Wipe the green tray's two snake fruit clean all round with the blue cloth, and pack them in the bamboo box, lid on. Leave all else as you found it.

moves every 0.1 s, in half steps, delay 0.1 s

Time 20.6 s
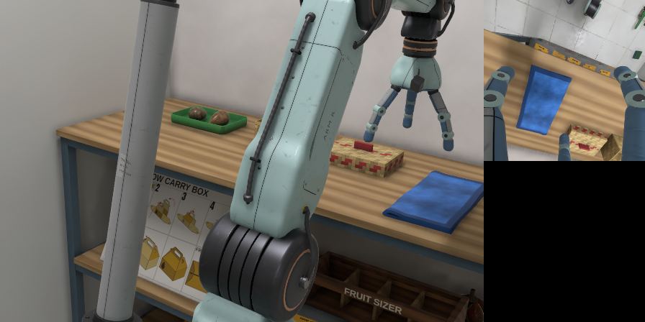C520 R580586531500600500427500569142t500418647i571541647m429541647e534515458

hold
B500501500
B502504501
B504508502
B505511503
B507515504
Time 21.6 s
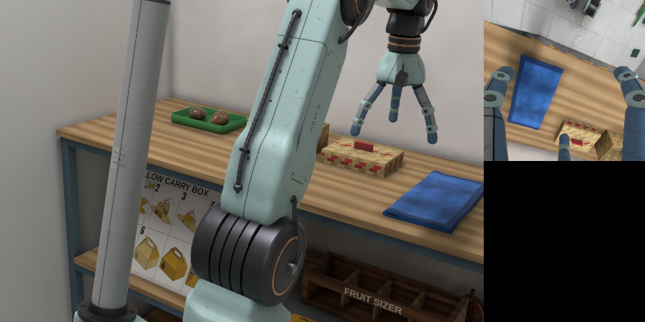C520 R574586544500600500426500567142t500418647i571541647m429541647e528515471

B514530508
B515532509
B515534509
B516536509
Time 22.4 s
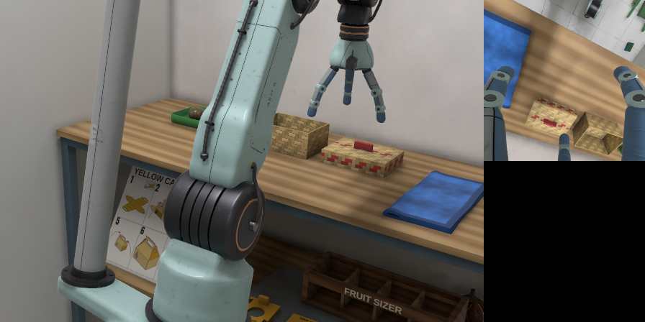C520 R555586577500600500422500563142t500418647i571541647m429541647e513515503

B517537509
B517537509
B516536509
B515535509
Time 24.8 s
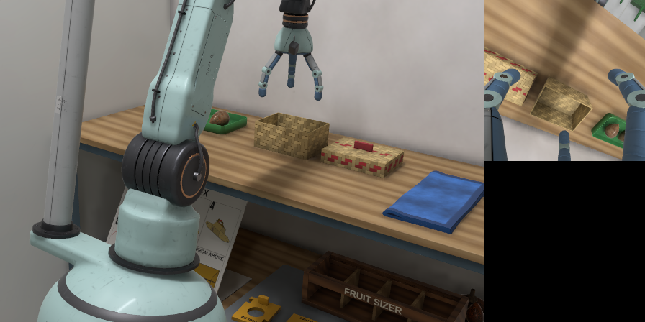C520 R534587612500600500418500557125t500429647i561535647m439535647e490513537

R569510420t500506500i490495500m510495500
R569510422t500506500i489494500m511494500
R569508422t500506500i489494500m511494500
R569508422t500507500i490494500m510494500
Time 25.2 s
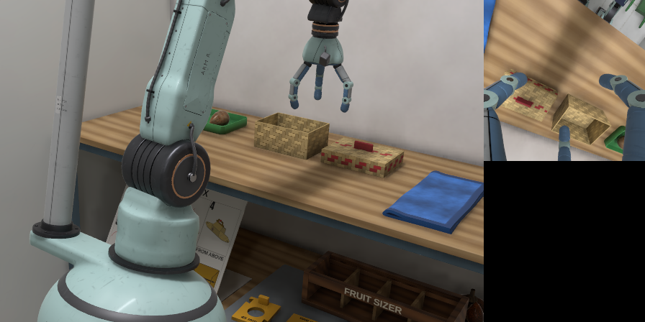C520 R550590595499600500418499557103t500437646i550529647m450529647e490511533

R571510420t500508500i490494500m510494500
R569510422t500508500i490494500m510494500
R571510420t500509500i490494500m510494500
R571508420t500509500i490494500m510494500
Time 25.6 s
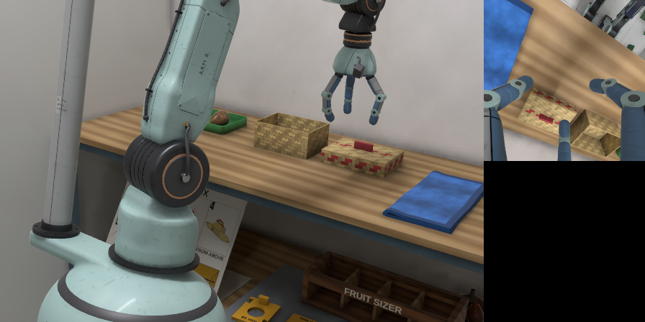C520 R565592577499600500418499557079t500446646i538522647m462522647e494512531

R571510422t500511500i496497500m504497500
R569510422t500512500i496497500m504497500
R569510422t500512500i497498500m503498500
R569508422t500502500i495497499m505497499
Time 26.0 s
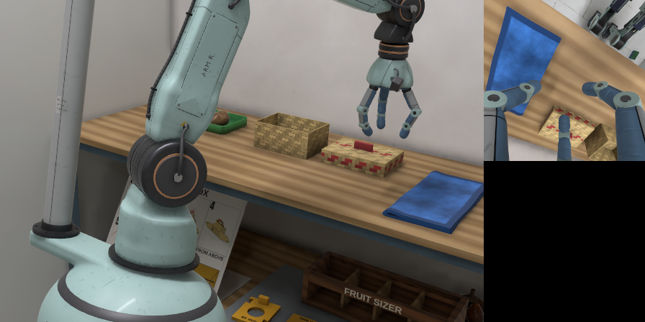C520 R581594560499600500418499557059t500460646i531518647m469518647e502514530

R567508424t500511497i482490494m518490494
R558510432t500503499i496498499m504498499
R544508448t500514497i487493496m513493496
R524504470t500499502i508505503m492505503
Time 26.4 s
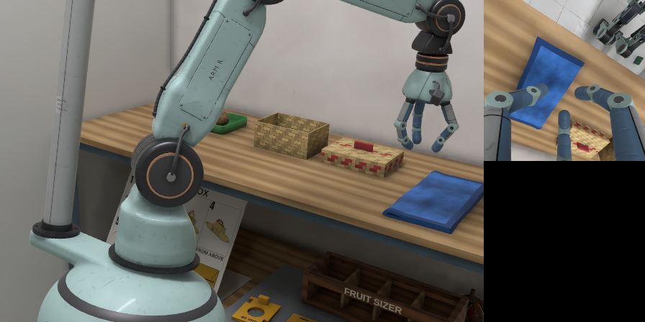C520 R594596544499600500418499557037t500468645i521512644m479512644e512518528

hold
Ri510506503m490506503
R500500502
hold
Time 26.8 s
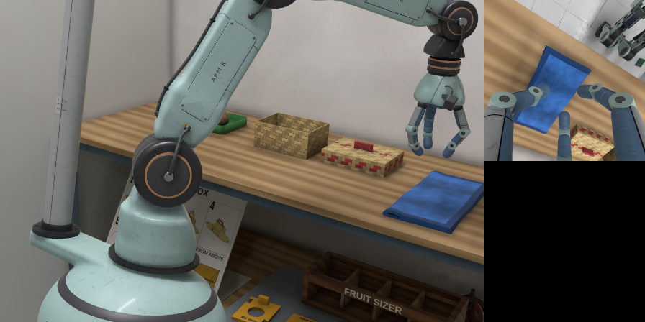C520 R596596542500600500418500557048t500467647i527516646m473516646e512518527

R500510502e498508502
R500526502e498524504
R500542500e500538506
R500550500e500542506
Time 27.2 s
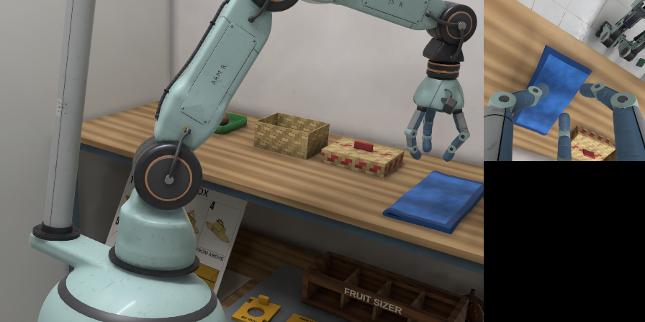C520 R596600542500600500418500557050t500467647i528516647m472517647e512523528

R500550502e500542508
R502542502e498542508
R502538500e498542508
R500536500e496540508
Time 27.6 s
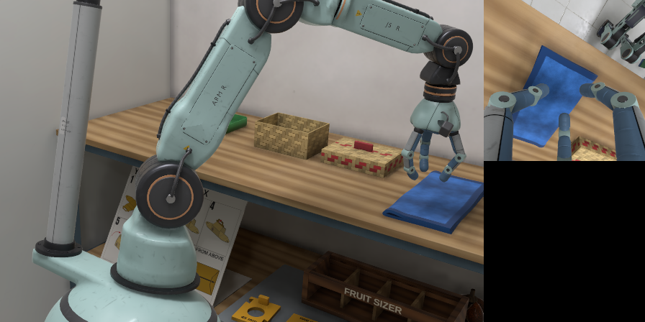C520 R596611542500600500418500557050t500467647i529516647m471517647e512532530

R498538498e496540508
R498530498e494538508
R500516498e494528506
R500502500e496512502
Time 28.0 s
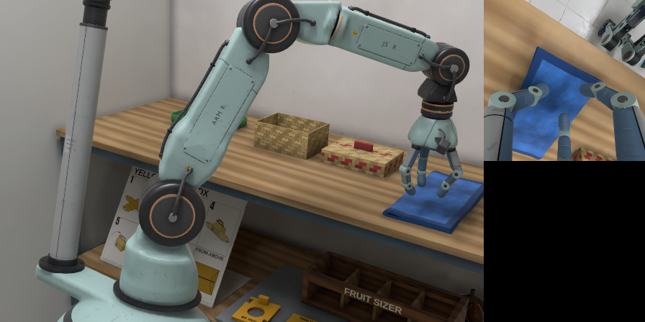C520 R596618542500600500418500557050t500467647i529516647m471517647e511540531

hold
hold
R500504500500500500500
hold
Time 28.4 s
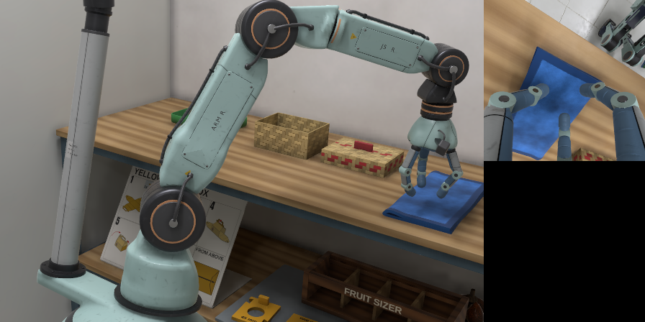C520 R596618542500600500418500557050t500467647i529516647m471517647e511540531

R502514500
R504534500
R506548502
R506550502
